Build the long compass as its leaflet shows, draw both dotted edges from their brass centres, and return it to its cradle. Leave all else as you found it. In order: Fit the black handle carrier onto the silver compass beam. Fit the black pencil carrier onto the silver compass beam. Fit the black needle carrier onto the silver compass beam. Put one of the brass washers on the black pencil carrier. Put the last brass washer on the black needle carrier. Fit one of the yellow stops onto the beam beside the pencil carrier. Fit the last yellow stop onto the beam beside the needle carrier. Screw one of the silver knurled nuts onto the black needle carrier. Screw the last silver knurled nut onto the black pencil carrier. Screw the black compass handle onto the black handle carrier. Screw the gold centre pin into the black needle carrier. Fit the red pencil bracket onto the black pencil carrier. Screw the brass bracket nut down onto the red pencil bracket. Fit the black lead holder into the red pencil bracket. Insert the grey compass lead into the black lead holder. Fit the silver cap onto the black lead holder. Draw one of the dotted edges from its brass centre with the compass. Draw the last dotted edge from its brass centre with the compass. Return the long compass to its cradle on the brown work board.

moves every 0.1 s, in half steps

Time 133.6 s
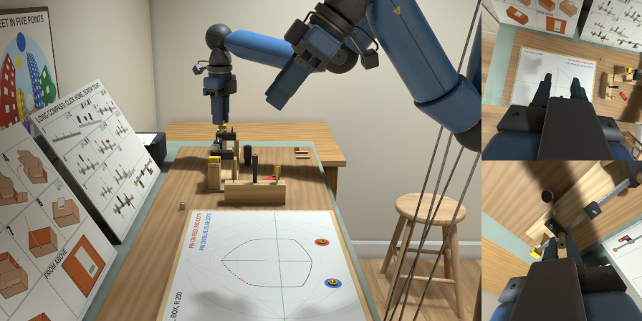C518 R484583588499600500448500415021e562532570 L511536443441581502503500600040e600547450

R500512500500500500500
R502504500
hold
hold
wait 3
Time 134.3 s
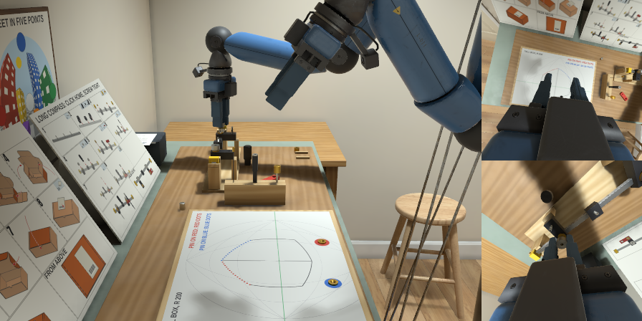C518 R484584588500600500447500415021e562532570 L511536443441581502503500600040e600547450

R498506500
R498514502
R498516502
R500516500
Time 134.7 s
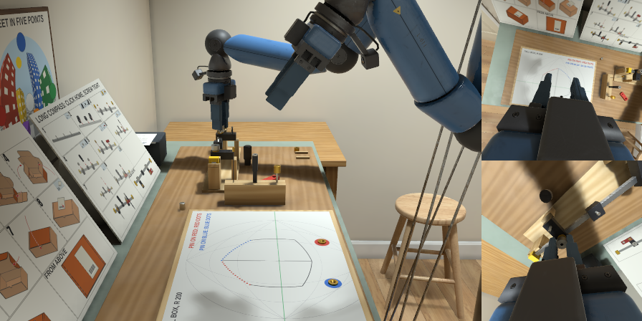C518 R484586588500600500447500415021e562532570 L511536443441581502503500600040e600547450

R500510500
hold
hold
hold
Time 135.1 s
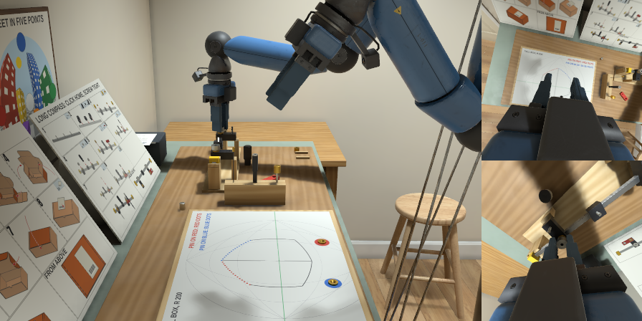C518 R484587588499600500447500415021e562532570 L512536443441580502503500600040e600547450

R500504500500548500500
R500504500500596500500
R500504500500614500500
R500504500500616502500
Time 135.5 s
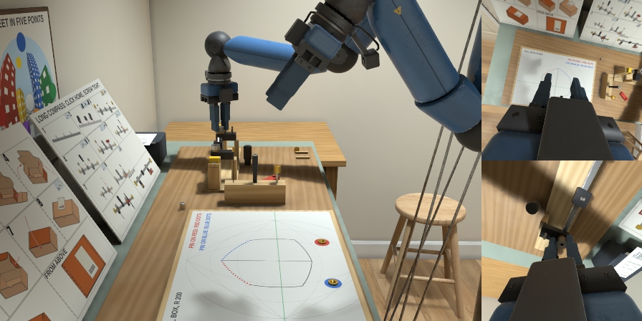C518 R484587588500600501410500457021e562532570 L512536443441581502503500600040e600547450

R500504500500616502500
R500504500500618500500
R500504500500618500500
R500504500500616502500
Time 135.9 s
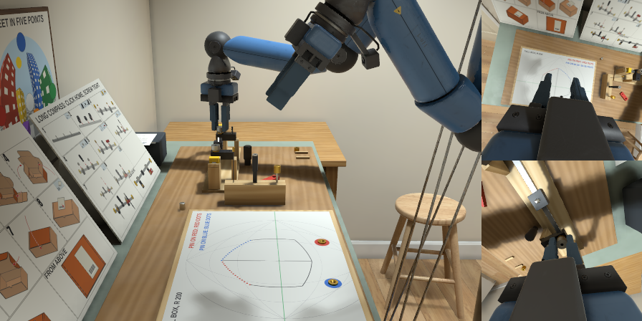C518 R484587588500600501409500542021e562532570 L512536443441581502503500600040e600547450

R500504500500616502500
R500504500500616500500
R500504500500616500500
R500504500500616502500
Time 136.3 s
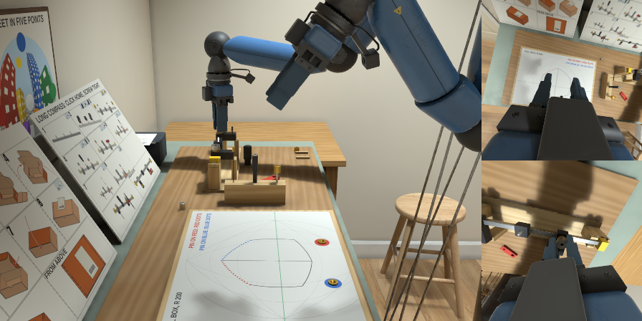C518 R484587588501600500474500597021e561532570 L512536443441581502503500600040e600547450

R500504500500616502500
R500504500500618500500
R500504500500618500500
R500504500500616500500
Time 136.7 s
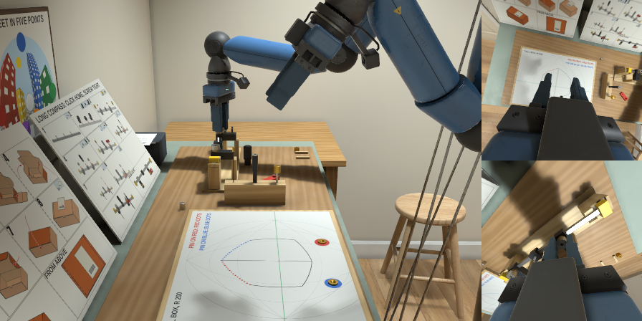C518 R484587588500600500558500581021e561532570 L512536443441581502503500600040e600547450

R500502500500616500500
R500502500500616500500
R500502500500616500500
R500502502500616502500
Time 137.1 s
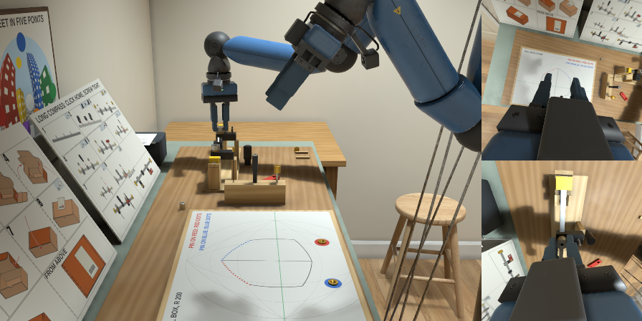C518 R484587588501600500600499508021e561532570 L511536443441581502503500600040e600547450

R500502500500616502500
R500502500500616500500
R500502500500616500500
R500502500500616500500
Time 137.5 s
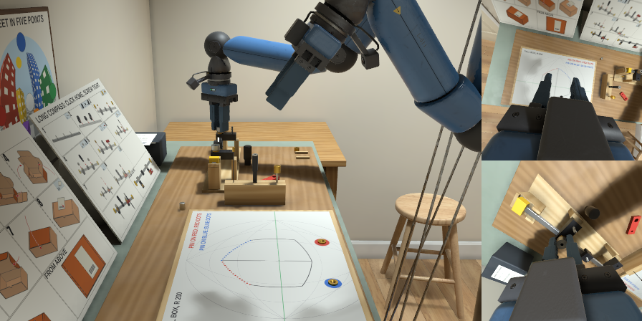C518 R484587588500600500569500428021e561532570 L511536443441581502503500600040e600547450

R502502500500614502500
R502502500500606502500
R500502500500568500500
hold
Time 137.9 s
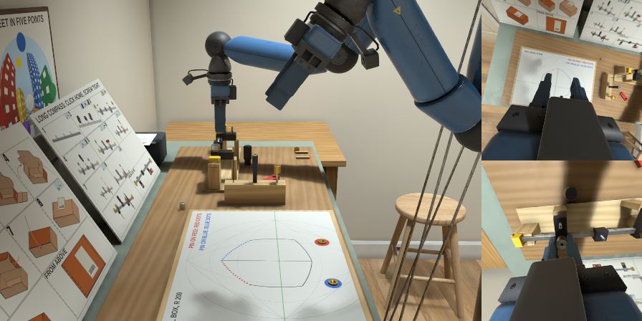C518 R484587588500600500504500400021e562532570 L511536443441581502503500600040e600547450

hold
hold
R502502500500500500510
R502502500500500500506
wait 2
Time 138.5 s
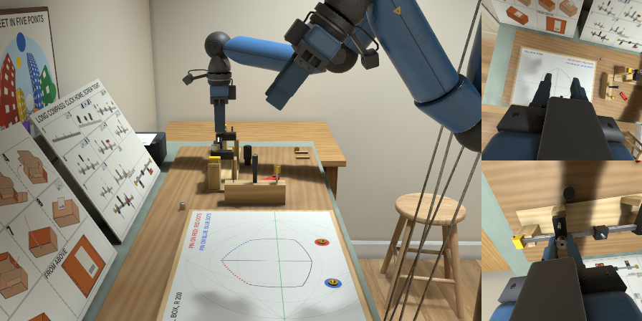C518 R484587588500600500503500400029e562532570 L511536443441581502503500600040e600547450

hold
hold
R500498500500472500500
R500498500500426500500
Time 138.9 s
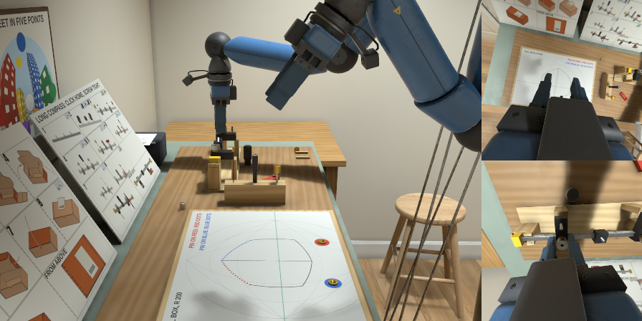C518 R484587588500600500519500402027e562532570 L511536443441581502503500600040e600547450

R500498500500394500500
R500498500500386500500
R500500500500384500500
R500500500500382500500
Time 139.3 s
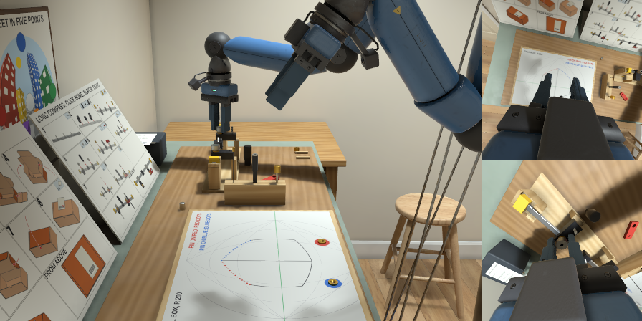C518 R484587588500600500587500451027e562532570 L511536443441581502503500600040e600547450

R500500500500384500500
R500498500500384500500
R500498500500382500500
R500500500500384500500
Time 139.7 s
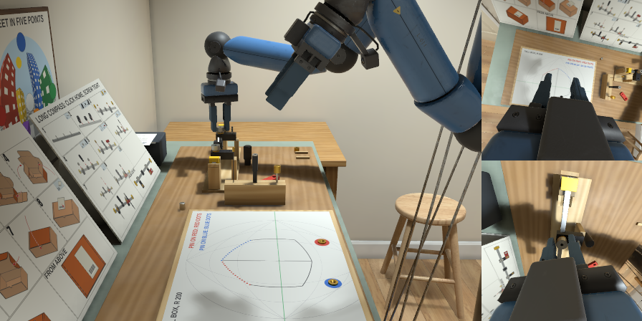C518 R484587588500600500593500537027e562532570 L511536443441581502503500600040e600547450

R500500500500384500500
R500500500500384500500
R500500500500384500500
R502500500500382500500
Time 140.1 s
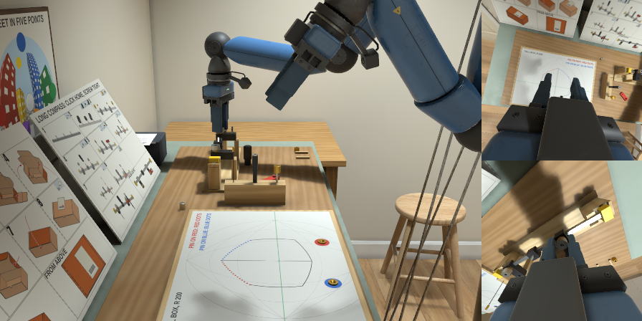C518 R484587588500600500530500595027e562532570 L511536443441581502503500600040e600547450

R502500500500382500500
R500498500500384500500
R500498500500384500500
R500500500502384500500
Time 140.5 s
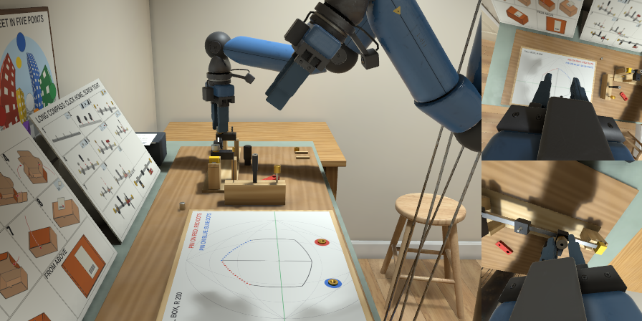C518 R484587588500600500445500584027e562532570 L511536443441581502503500600040e600547450

R500500500502384500500
R500500500500384500500
R500498500500384500500
R500498500500384500500
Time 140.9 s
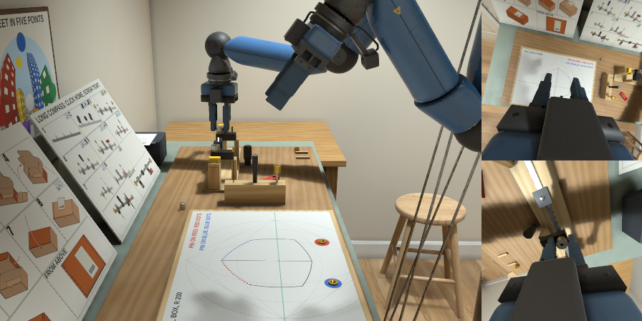C518 R484587588500600500401500510027e562532570 L511536443441581502503500600040e600547450

R500500500500382500500
R500500500500384500500
R500500500500384500500
R500500500500384500500
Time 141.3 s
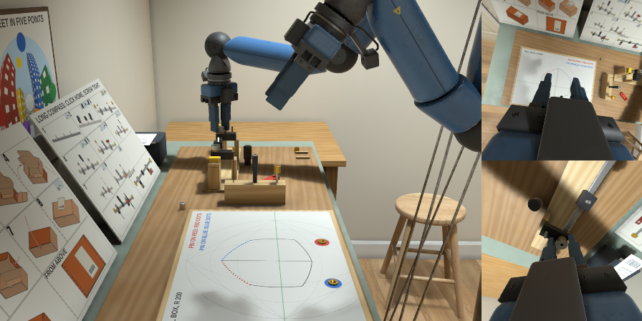C518 R484587588500600500429500429027e562532570 L511536443441581502503500600040e600547450

R502498500500410500473
R502498500500456500500
hold
R500500500
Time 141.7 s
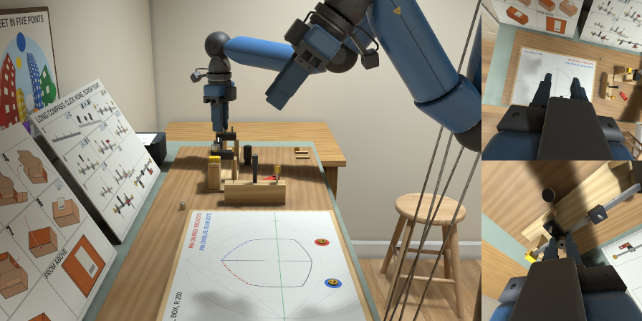C518 R484587588500600500454500411019e562532570 L511536443441581502503500600040e600547450

hold
hold
R500500500500528500500
R500500500500574500500
R500500500500604500500
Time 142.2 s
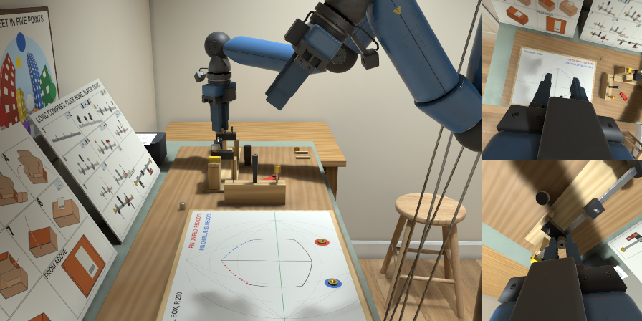C518 R484587588500600500432500426019e562532570 L511536443441581502503500600040e600547450

R500500500500614500500
R500500500500618500500
R500500500500618500500
R500500500500616500500
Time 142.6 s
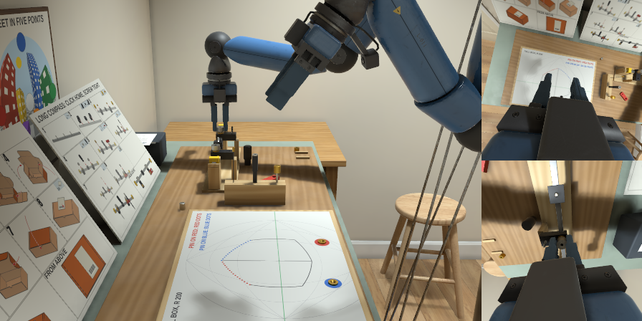C518 R484587588500600500400500506019e562532570 L511536443441581502503500600040e600547450

R500500500500616500500
R500500500500616500500
R500500500500616500500
R500500500500616500500
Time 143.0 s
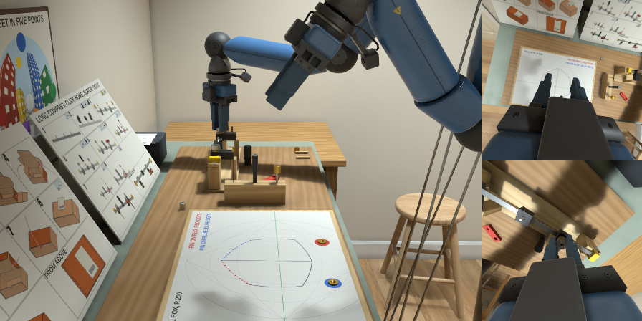C518 R484587588500600500441500581019e562532570 L511536443441581502503500600040e600547450

R500500500500618500500
R500500500500616500500
R500500500500616500500
R500500500500616500500
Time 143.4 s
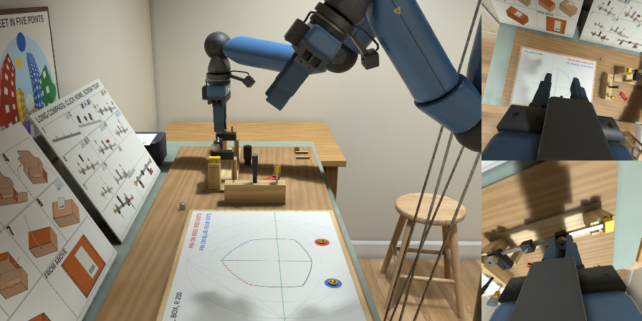C518 R484587588500600500525500597019e561532570 L511536443441581502503500600040e600547450

R500500500500616500500
R500500500500618500500
R500500500500618500500
R500500500500616502500
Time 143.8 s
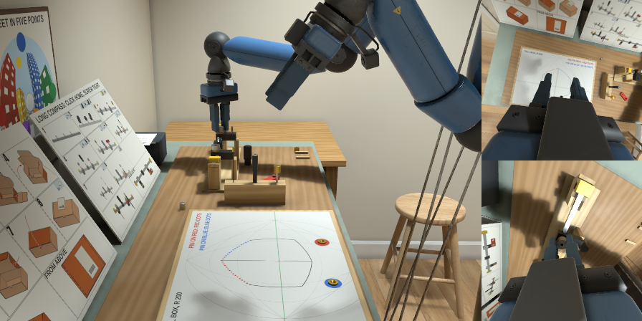C518 R484587588501600500591499541019e561532570 L511536443441581502503500600040e600547450

R500500500500616502500
R500500500500618500500
R500502500500616500500
R500502500500616500500
